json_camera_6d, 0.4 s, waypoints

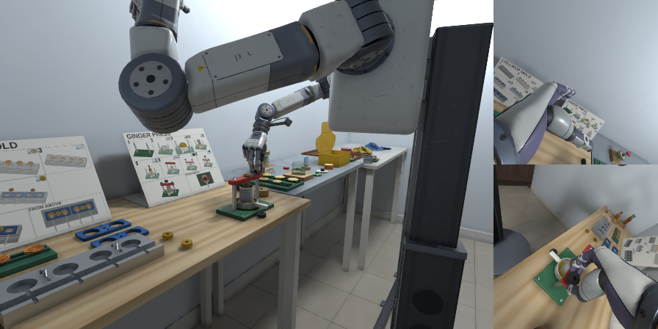R 42 15 1089, -1 98 20, -40 18 -90, 24, tips 16 27 125, 24 65 125, 6 67 125, -10 43 56, -22 42 51. L -214 -393 755, 17 16 97, 99 -5 -16, 96, tips 15 12 123, 21 -106 124, 4 -106 125, -13 -107 122, -28 -104 102. Base. Camera 368, 1 -98 -19
{"right": {"position": [0.042, 0.015, 1.089], "rotation": [0.918, 0.083, -0.388, -0.396, 0.177, -0.901], "gripper": 0.024, "thumb": [0.016, 0.027, 0.125], "index": [0.024, 0.065, 0.125], "middle": [0.006, 0.067, 0.125], "ring": [-0.010, 0.043, 0.056], "little": [-0.022, 0.042, 0.051]}, "left": {"position": [-0.214, -0.393, 0.755], "rotation": [-0.022, -0.987, 0.162, 0.985, -0.048, -0.163], "gripper": 0.096, "thumb": [0.015, 0.012, 0.123], "index": [0.021, -0.106, 0.124], "middle": [0.004, -0.106, 0.125], "ring": [-0.013, -0.107, 0.122], "little": [-0.028, -0.104, 0.102]}, "base": [0.000, 0.000, 0.000]}

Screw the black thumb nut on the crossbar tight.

{"right": {"position": [0.040, 0.015, 1.089], "rotation": [0.865, 0.103, -0.490, -0.501, 0.153, -0.852], "gripper": 0.030, "thumb": [0.017, 0.024, 0.125], "index": [0.024, 0.069, 0.125], "middle": [0.006, 0.069, 0.124], "ring": [-0.010, 0.044, 0.056], "little": [-0.021, 0.042, 0.051]}, "left": {"position": [-0.215, -0.393, 0.755], "rotation": [-0.023, -0.986, 0.163, 0.985, -0.050, -0.163], "gripper": 0.096, "thumb": [0.015, 0.012, 0.123], "index": [0.021, -0.106, 0.124], "middle": [0.004, -0.106, 0.125], "ring": [-0.013, -0.107, 0.122], "little": [-0.028, -0.104, 0.102]}, "base": [0.000, 0.000, 0.000]}
